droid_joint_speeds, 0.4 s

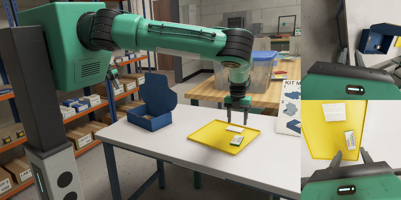R joints 64 64 -93 84 81 -63 14, 556 -499 117, 0 0 -100, 15 -99 0, 60. L joints 75 66 -100 104 91 -49 27, 543 321 198, 13 -36 -93, -14 -93 34, 26. Torso joints 823. Base. Camera -438 -880 590, 70 65 -31, 66 -75 -9

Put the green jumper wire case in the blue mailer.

[-0.25, -0.25, 0.00, -0.39, -0.01, 0.24, -0.10, 0.45, 0.00, 0.00, 0.00, 0.01, 0.00, 0.00, 0.00, 0.77, 0.000, 0.000, 0.000, 0.000]
